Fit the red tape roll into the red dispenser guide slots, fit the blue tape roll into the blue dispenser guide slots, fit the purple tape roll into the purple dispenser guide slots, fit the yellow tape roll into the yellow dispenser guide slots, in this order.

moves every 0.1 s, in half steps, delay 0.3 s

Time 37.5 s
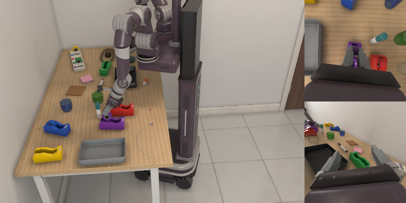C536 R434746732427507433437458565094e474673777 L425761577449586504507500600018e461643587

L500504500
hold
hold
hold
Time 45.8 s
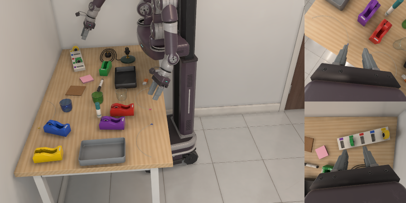C536 R367737761455588487472500596046e444639763 L488747591454586477454500589046e512630622

hold
hold
R499500506
R490504514500500498500
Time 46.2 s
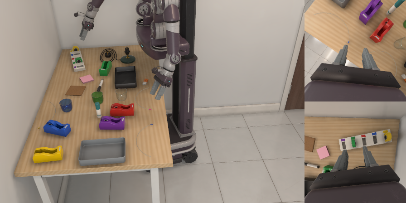C536 R366737759455588486470500595046e443639763 L490747591455586476453500588046e513630624

R479508527501500494500
R466514547504500490500
R455520564504500488500
R447530578504500487500
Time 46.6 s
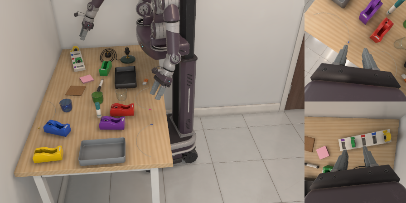C536 R365737760455588486470500595046e442639763 L490747591455586476453500588046e513630623

R446536584507500485500
R450538581507500485500
R457538574506500487500
R467534564506502491500
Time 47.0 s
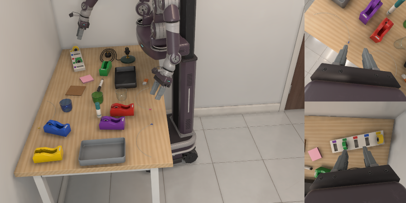C536 R356742772463592488470501595046e430644769 L490747591455586476453500588046e513630623

R475530553503502492500
R481522540503500496500
R485518530
R489512520
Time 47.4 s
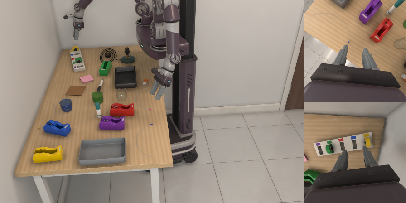C536 R347750787474596491470501595046e417655777 L490747591455586476453500588046e513630623

R493508515
R496504512
R499504508
hold
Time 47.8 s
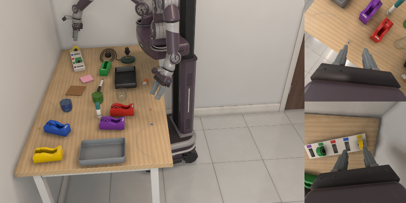C536 R343755794476597492470501595046e413662781 L490747591455586476453500588046e513630623

R500498500
hold
hold
hold
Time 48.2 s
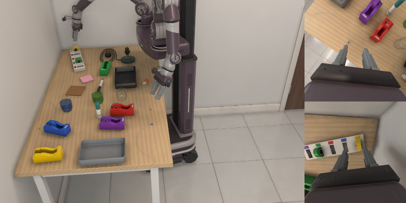C536 R342756796475597492470500595046e413663782 L490747591455586476453500588046e513630623

hold
hold
R502496498
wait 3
R497510506
R492524509
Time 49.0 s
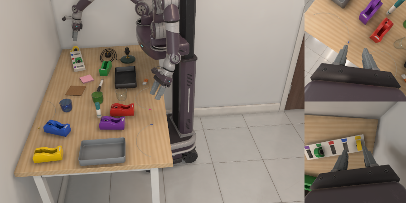C536 R343755795475597492470500595046e413663781 L490747591455586476453500588046e513630623

R486540512
R482550511500500500500
R483554507
R488548502
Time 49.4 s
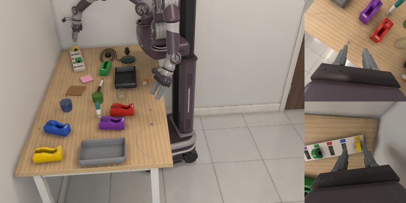C536 R341759796475597492470500595046e412666782 L490747591455586476453500588046e513630623

R492536499
R494526497
hold
hold
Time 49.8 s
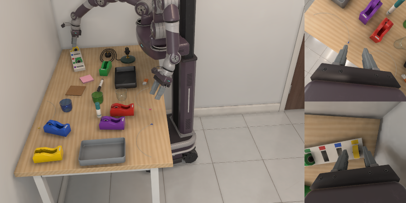C536 R338769798476597492470501595046e408677783 L490747591455586476453500588046e513630623

R502498500
hold
R502498500500500500460
R502498500500500500460
R502498500500500500466
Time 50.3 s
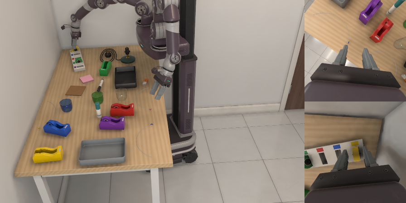C536 R337772797476597492470500595046e407680783 L490747591455586476453500588046e513630623

hold
R502498500
R502488500
R502472500
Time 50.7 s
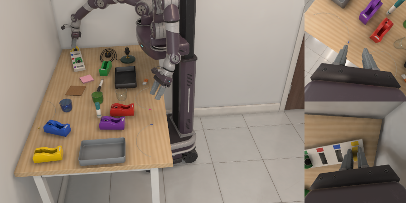C536 R337772797476597492470500595018e407680783 L490747591455586476453500588046e513630623

R502452500
R502438498500502500500
R512428490501510506500e527436486
R524422480500520514500
R542428468499528518500
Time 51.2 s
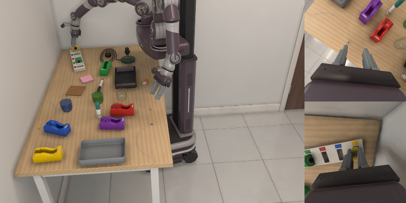C536 R337767797475597492470500595018e408676783 L490747591455586476453500588046e513630623

R555442460501530520500
R561454451501532520500
R557464449499530518500
R539478458498522512500
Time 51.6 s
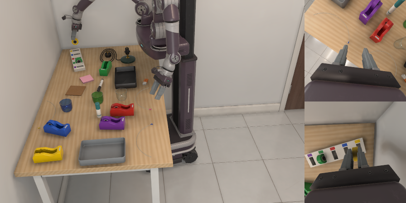C536 R341752793466594496483498598018e416659779 L490747591455586476453500588046e513630623

R519490473499512508500
R507496483499508504500
R507496483499508504500
R502492478499506506500
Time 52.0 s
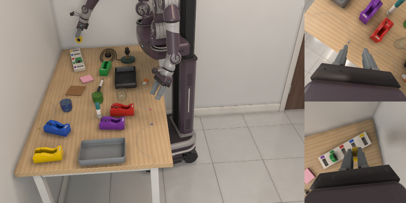C536 R352745784454588505503496600018e428646770 L490747591455586476453500588046e513630623

R504490476499506506500
R511494482499508504500
R513496484501508504500
R508494475503512507500
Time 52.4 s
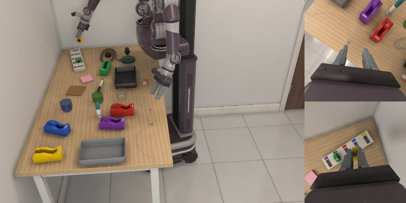C536 R353744780451587507509497600018e429643768 L490747591455586476453500588046e513630623

R506492452504520511500 Le499504508
R506494438502524514500
R504492440502522514500
R500492449500518512500
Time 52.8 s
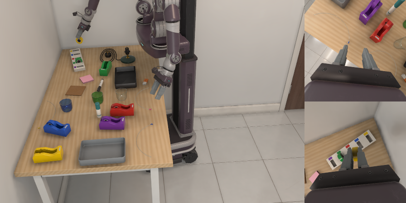C536 R355742775447584510515498599018e424635765 L490747591455586476453500588046e513630622

R498496461500514510500
R497498471499510508500
R496498477499506504500
R497498481
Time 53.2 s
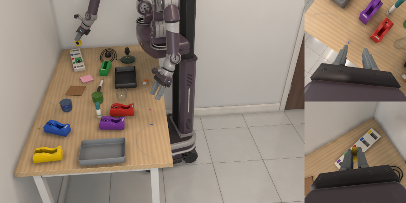C536 R356741763442579520530498595018e422633754 L490747591455586476453500588046e513630624

R500498488
R499498492
hold
hold
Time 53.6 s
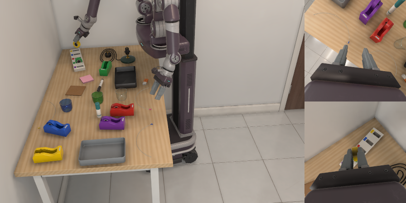C536 R355741758440577523535499594018e421634750 L490747591455586476453500588046e513630624

hold
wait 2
R502498502500502502500
R501500504
R502500502500500500500
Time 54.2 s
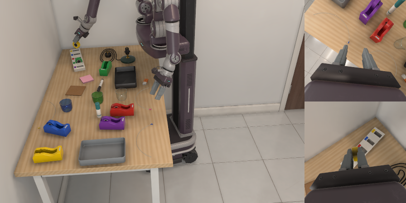C536 R354741756440577523535499594018e421634749 L490747591455586476453500588046e513630624

hold
hold
R500498502
B501503503
B503510509
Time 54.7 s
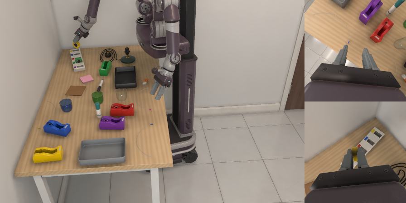C536 R355741756440577524536499593018e421635749 L490747591455586476453500588046e513630624

B506518516
B509527523
B512535530
B514543537
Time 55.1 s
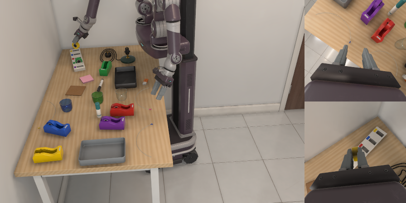C536 R354741754440577522535500594018e421635746 L491746590455586475452500588046e514630622

B516549543
B517555548
B518560552
B519564555
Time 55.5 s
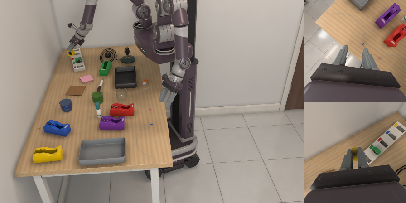C536 R351741721438577517525499597018e418635724 L504747571458586471443500582046e521630609

B520567557
B521569559
B521569560
B520568559
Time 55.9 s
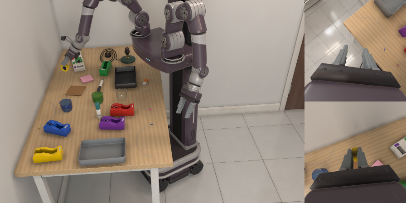C536 R352741677436577508512499599018e419635685 L524747549462586466433500574046e538630587

B520567558
B519564555
B518560552
B517556548
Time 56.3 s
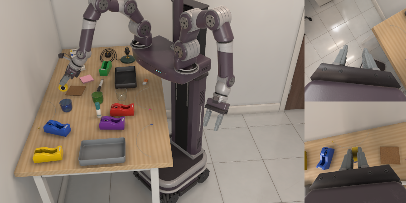C536 R364741614436577496493499600018e426635641 L557747522469586459420500560046e561630564

B516550543
B514543537
B512536531
B509528525
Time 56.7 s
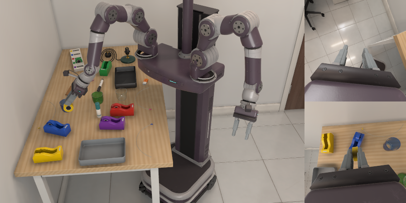C536 R379741573437577487479499598018e440634603 L583747507475586455412500548046e584630548

B506519518
B504511510
hold
hold
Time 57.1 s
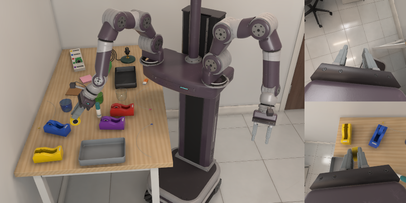C536 R395741543439577481469499595018e450635581 L604747499480586453408500539046e600630540

hold
hold
hold
hold
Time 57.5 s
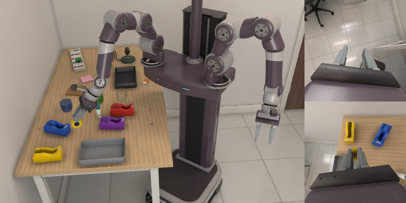C536 R396741540439577480468499595018e453635577 L606747498480586453408500538046e603630538

hold
hold
R487498496500502500500e499508504 Le491502507
R472498487500504500500e492514499
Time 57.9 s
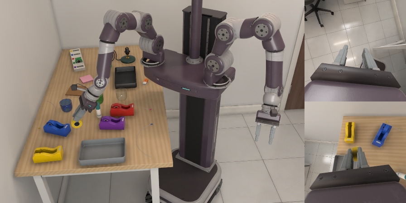C536 R396741540439577480468499595018e453635577 L606747498480586453408500538046e603630538

R451500478500506500500
R436498469498508502500
R421500461498510502500
R412498455498512502500
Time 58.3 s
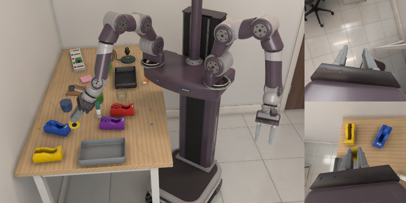C536 R392741538439577482470499595018e452636577 L606747498480586453408500538046e602631539

R410498455498514502500
R412498457500512502500
R423510461500510502500
R438522470497510504500
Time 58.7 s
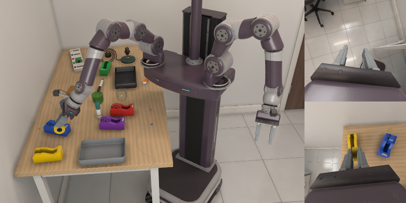C536 R375741529437577486478500598018e444643572 L606747498480586453408500538046e602631539

R460536481497508504500
R481542491498506502500
R492540499498504502500
R498534500500504502500
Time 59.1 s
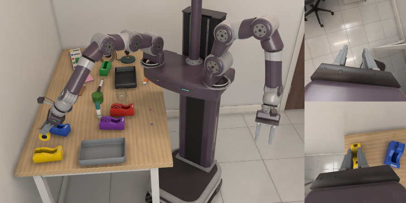C536 R360745522436576491486500599018e437656567 L606747498480586453408500538046e602631539

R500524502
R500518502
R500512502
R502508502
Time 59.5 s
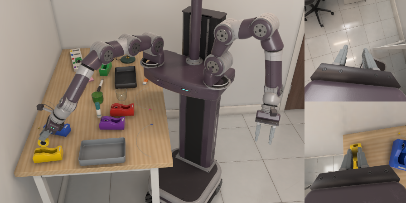C536 R359753521435576493489500599018e435666565 L606747498480586453408500538046e602631539

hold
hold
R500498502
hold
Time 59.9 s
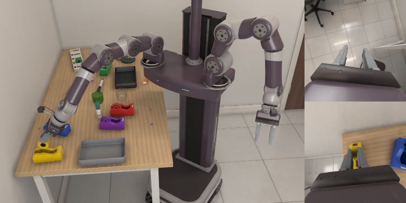C536 R359756521435575493489500599018e435669564 L606747498480586453408500538046e602631539

R498500502
R490508498498498500500
R482518497498496500500
R482526497
R488526500
R494522501
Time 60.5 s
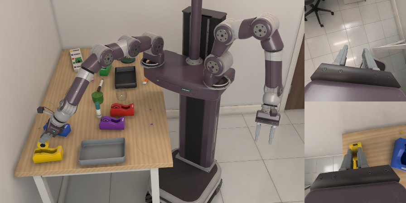C536 R358757521435576493489500599018e434670564 L606747498480586453408500538046e602631539

R500514502
R502510502
hold
R500502502
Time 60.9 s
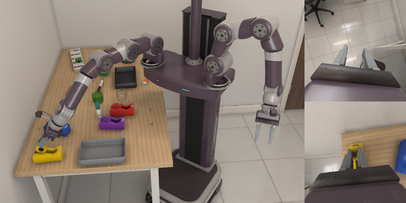C536 R355762520435576491488501599018e433677564 L606747498480586453408500538046e602631539

hold
hold
hold
hold
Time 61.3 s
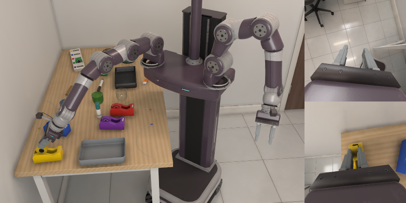C536 R355764520435576491488501599018e433678564 L606747498480586453408500538046e602631539

hold
R492502501
R484508501
R488514502
R496518501500498500500
R500516500
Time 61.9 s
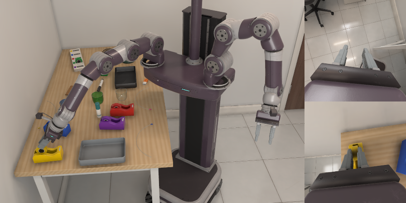C536 R354764520435576491488500599018e432679564 L606747498480586453408500538046e602631539

R500514502
R502506502
hold
hold
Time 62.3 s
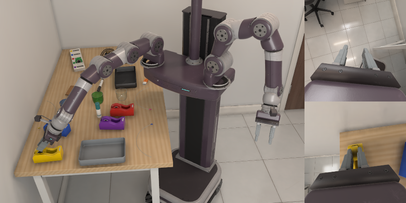C536 R353768520435576491487500599018e432685565 L606747498480586453408500538046e602631539

R500500502500500500528
hold
hold
hold
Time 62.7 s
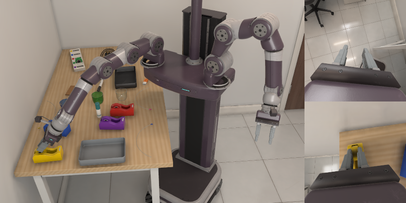C536 R353769520435576491487500599018e432685565 L606747498480586453408500538046e602631539

R502496502
R508486503
R514472502
R524452504
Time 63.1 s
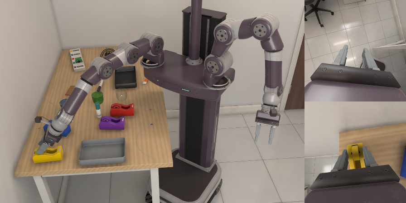C536 R353769520435576491487500599046e432686565 L606747498480586453408500538046e602631539

R533436507
R539424508
R539426508
R531442507
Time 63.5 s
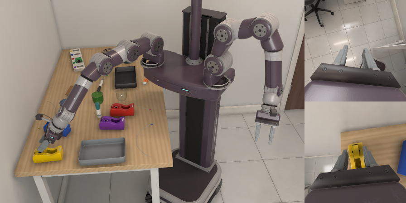C536 R355765520435575491487500599046e433678564 L606747498480586453408500538046e602631539

R521460508
R512480504
R504492503
hold
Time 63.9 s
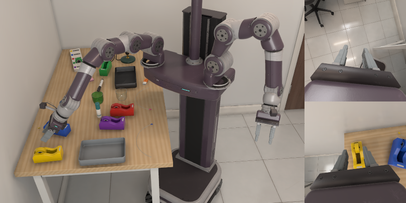C536 R363749521435575491487501599046e437661565 L606747498480586453408500538046e602631539

hold
hold
hold
hold
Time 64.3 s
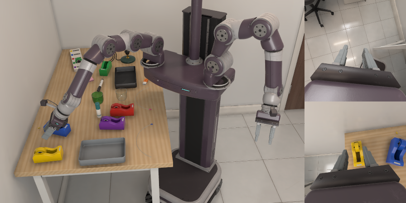C536 R364747521435576491487500599046e438658565 L606747498480586453408500538046e602631539

hold
hold
hold
hold
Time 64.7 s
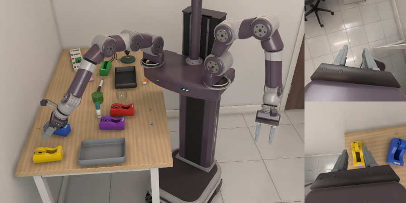C536 R364747521435576491487500599046e438658565 L606747498480586453408500538046e602631539

hold
hold
hold
hold
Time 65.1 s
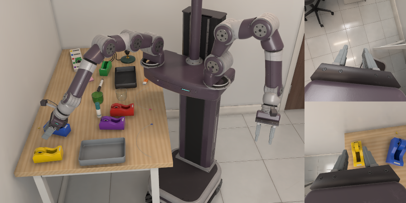C536 R364747521435576491487500599046e438658565 L606747498480586453408500538046e602631539

done
